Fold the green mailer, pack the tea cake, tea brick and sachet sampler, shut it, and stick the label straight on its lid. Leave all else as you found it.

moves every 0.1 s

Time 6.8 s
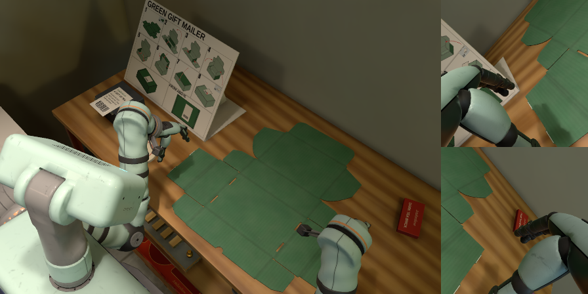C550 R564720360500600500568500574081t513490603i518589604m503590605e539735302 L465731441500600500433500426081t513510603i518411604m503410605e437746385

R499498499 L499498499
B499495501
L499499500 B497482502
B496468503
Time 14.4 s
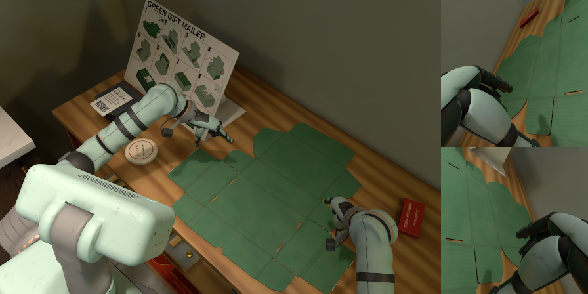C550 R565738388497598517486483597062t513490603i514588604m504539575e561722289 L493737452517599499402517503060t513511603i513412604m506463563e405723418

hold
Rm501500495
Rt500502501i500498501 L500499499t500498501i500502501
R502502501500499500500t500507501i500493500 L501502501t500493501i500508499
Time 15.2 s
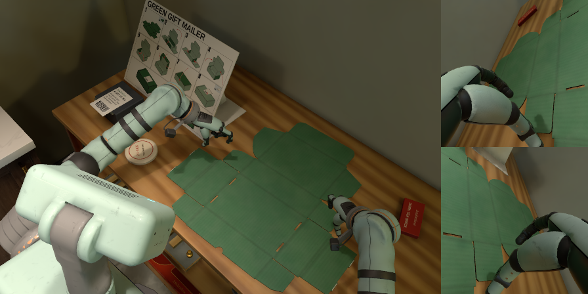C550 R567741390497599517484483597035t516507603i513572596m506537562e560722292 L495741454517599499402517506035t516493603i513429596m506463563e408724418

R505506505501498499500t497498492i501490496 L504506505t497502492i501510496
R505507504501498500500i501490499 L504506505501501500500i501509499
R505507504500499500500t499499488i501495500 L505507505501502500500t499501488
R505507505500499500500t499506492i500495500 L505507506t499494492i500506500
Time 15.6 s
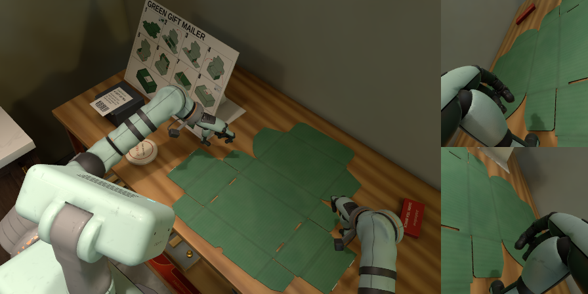C550 R570745392496598517481483597030t513506596i514560592m506537562e559723295 L497745457518598499402518508030t513494596i514440592m506463563e412724417

R505507505500498500500t500511495i500496500 L504507506500501500500t500489495i500504500
R505507504500498499500t500510497 L504507505500502500500t501490497
R505507504501498499500t501509499 L504507505t501491499
R506507505t501504499i500499499 L504506505501501500500t500496499i500502499
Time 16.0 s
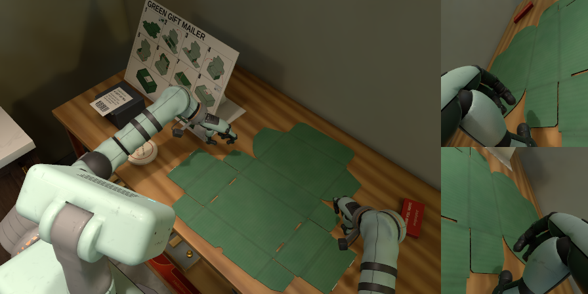C550 R572749395496598517478482596017t513517591i514556592m506537562e557723298 L499749460518598498402518511017t514483591i514444592m506463563e416723417

R506507505500499500500t500503498i501493497m500500499 L505507505501502500500t500497499i501507497m500500498
R505508505500499500500t500499500i500499500m499500500 L505508505t500501500i500500499m499500500
R503509505500499500500t501503500i500501501 L504509504500501500500t501497500i500499500
R500513504500499499500t500504500i500499500 L504514500t501494498i501503499m500500499
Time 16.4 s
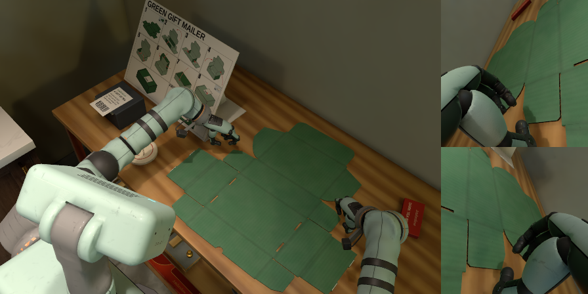C550 R575754397495598517477482596013t514520590i515554591m505537562e556723302 L502753462517598498402518513013t514480590i515446591m505463562e421722417

R497518503t500501500i500502500m500500501 L505518497t500499500i499499501m501500500
R497513501t500501500i500501500 L503513497501500500500t500499500i499498501m501500500
R499504500 L501504498m500500501
R499500499
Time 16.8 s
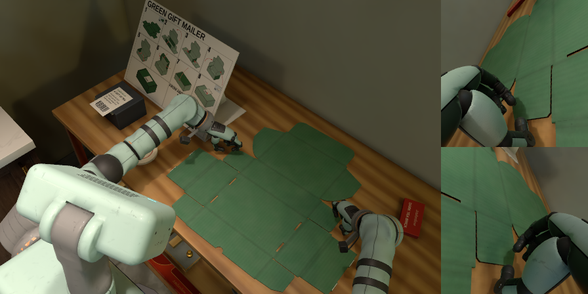C550 R574760399496599517476483596011t514522590i515555591m505537563e554724303 L503759462518598498402518513011t514477590i514445592m506463562e423724416

hold
R499498499
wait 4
R499497498
hold
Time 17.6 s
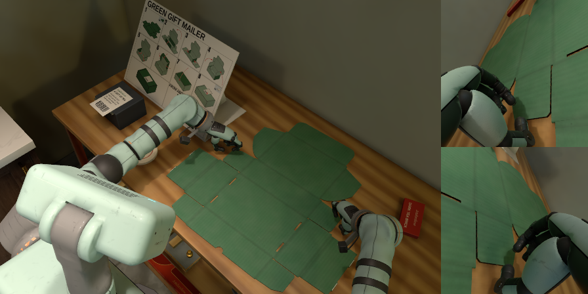C550 R574759399496598517476483596011t514523590i515555591m505537563e554724303 L503759462517598498402518513011t514477590i514444592m505463562e423724416

R499497498
hold
hold
R499499499 L499499498
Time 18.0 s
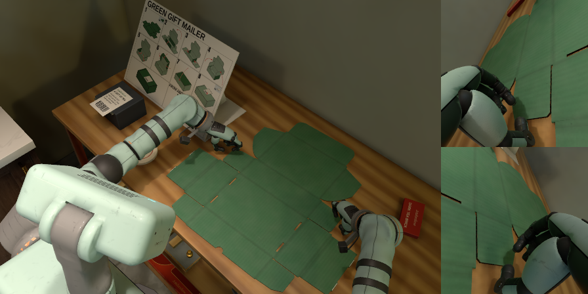C550 R574759398496598517476483596011t514523590i515555591m505537563e554724303 L503759462517598498402518513011t514477590i514444592m505463562e423724416

R499501499 L499501498
R499503499 L499503499
R499504499 L500504499
R500504499 L500504499
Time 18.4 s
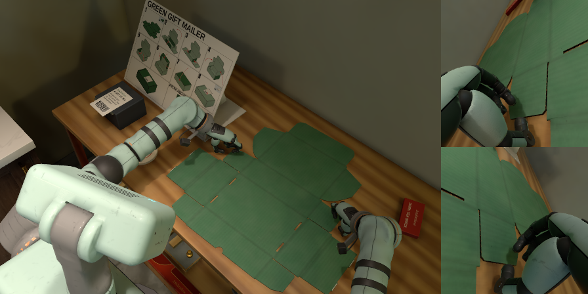C550 R574761398496598517476483595011t514523590i515555591m505537563e554725303 L503761462517598498402518513011t514477590i514444592m505463562e423725415

R500504499 L499504499
R499504499 L499504499
R499504499 L499504499
R500504499 L499503499
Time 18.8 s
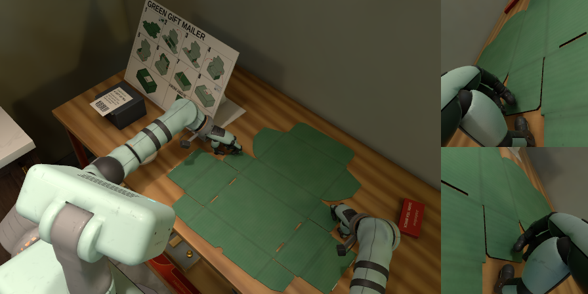C550 R574764399496598517476483595011t514523590i515555591m505537563e553726303 L503764462518598498402518513010t514477590i514444592m505463562e424725415

R500504499 L500504498
R499504499 L500505498
R500498499 L500498499t500501502
R500498500 Lt501501502
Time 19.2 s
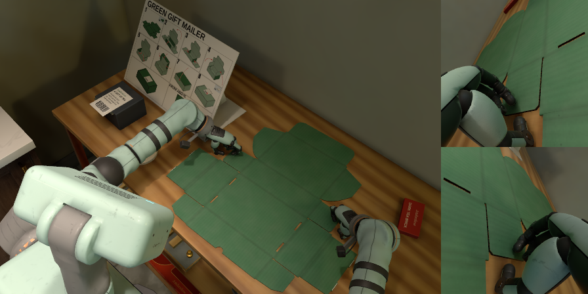C550 R574764398496599517476483596010t514523590i515555591m505537563e553726304 L503764462517598498402517513010t514477590i514444592m505463562e424725415

Lt501501502
hold
Rt501500501
Lt501501501
L500500498
R497499500 L501501497t501502501
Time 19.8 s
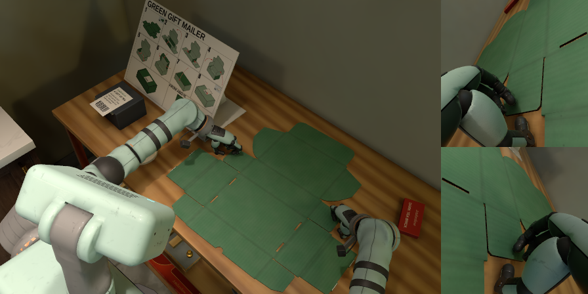C550 R574764399496599517476483596010t514523590i515555591m505537563e553726304 L503763462517598498402518513011t514477591i514444592m505463562e424725415

R495499501 L503502496
R493500503 L505502494
R493500505 L506502493
R495499504 L505502494
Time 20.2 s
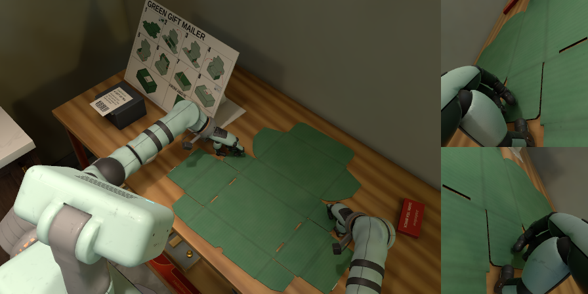C550 R572764400497599517476483596012t514522591i515555591m505537563e552726305 L505763460517599499402517513012t513478591i514444592m505463562e425725414

R496499503499500499500 L504502495501500502500
R496499503494500493500 L504501496506500507500
R496497504490500489500 L505499496510500511500t504499500
R496493503490500488500t503502499 L505495496510500511500t505498500
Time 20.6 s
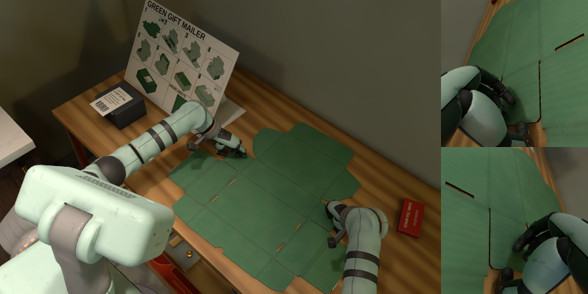C550 R572764400508600506475496597013t513520592i515555591m505537563e553724307 L505763460505599509401504515014t512480592i514444591m505463562e425725415

R495488503492500490500t503503498 L504490495508500509500t505497499
R494483502495500493500t504504498 L503485494506500506500t505495498
R492479503497500495500t504505497 L505480493504500504500t504494497
R489477507496500495500t504506496 L509477490504500505500t505493496
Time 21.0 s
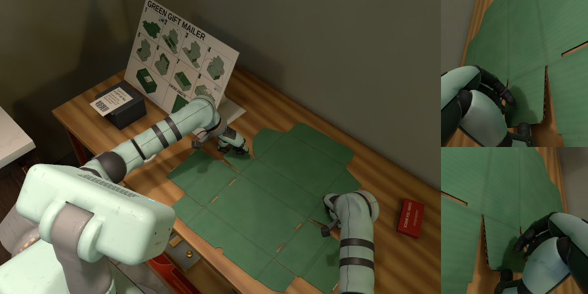C550 R570757401518598498475507596014t513520592i515555591m505537563e554720309 L507757459496598518401493515016t513482593i514444592m505463562e425722416

R486477511494500493500t505507496 L514477487506500507500t505492495
R482481514491500490500 L517481484509500511500t505491495
R481487516489501488500t505507496 L520487483510500513500t505490495
R482492516489501487500t505507497 L520493483510500513500t506490496
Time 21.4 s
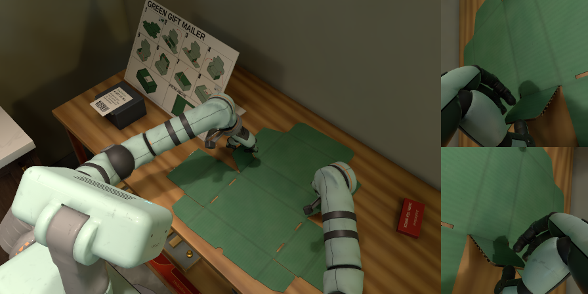C550 R564749407533593484477524594011t514523588i515555591m505537563e551712319 L512748453480593532404475513012t513479589i514444592m505463562e432716418

R483496515493500492500 L519498484506499508500t505491496
R483500515504500504500t504505500 L519501485496499495500t505492498
R483504515514500516500t503504501 L518505485487500483500t504494500
R485509513521500525500t502502503 L515509487480500476500t502498503
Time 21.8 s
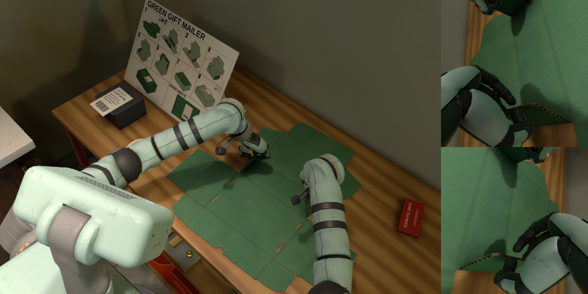C550 R556749414522597493475512596005t518528587i515556591m505537563e547711324 L520749446491597521402488515004t518470585i514444592m505463562e437717416

R488512510524500529500t500499504 L512512490476500472500t500502505
R488511508526500529500t499498503 L511512489475500469500t499503504
R489514506525501527500t498497502 L509514489477499471500t498504504
R490519506521501523500t498496502 L508519490481499477500t498505504
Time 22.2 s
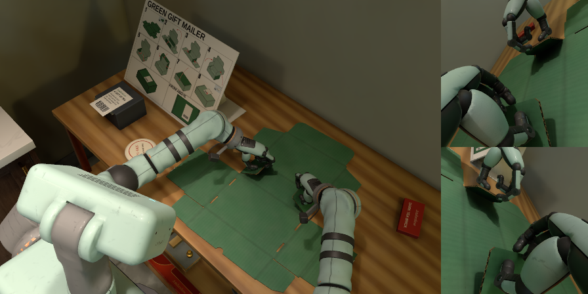C550 R550756419482594529479467592007t516527589i515556592m505537563e545725316 L527756441531594485406533510007t517473589i514443592m505463562e433728410

R492521506514501516500 L507521492487499484500t498505503
R495517504505501506500t498495503 L505517495495500493500t498506503
R498500501499500498500 L502501497502500501500t498505502i500501499
R501472497495500493500t498497501 L498474499506500507500
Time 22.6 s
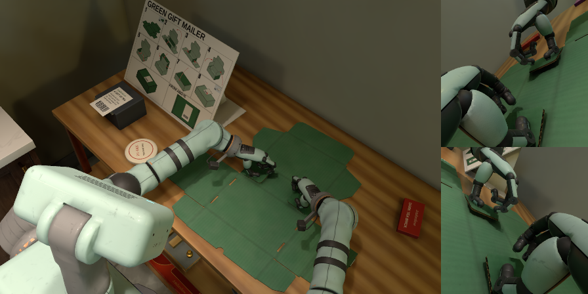C550 R548758421476591534482461590011t515523591i515556591m505537563e541728317 L528758439537591481408539509011t515477592i514444592m505463562e435731407

R504451491494500492500 L491453502507500508500
R504457474494500492500t500500499 L475457499506500507500t499500499
R503472458494500493500 L459472496506500506500t500499498
R502487446494500494500 L447487493505500506500t500498498
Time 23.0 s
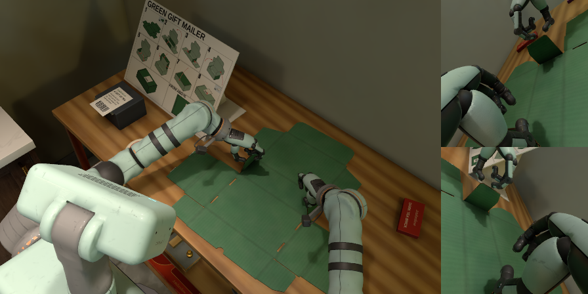C550 R551743408488596526478472594012t514522591i515556591m505537563e551725308 L515743440527596491405528511012t514478591i514444591m505463562e423728413

R500499440495499495500t500501499 L441499490504500506500e451509499
R496508439496499496500 L441507486503501505500e449511492
R491513440496499497500 L443513481502501504500e448511487
R486518442496499498500 L445518476502501504500e448511481
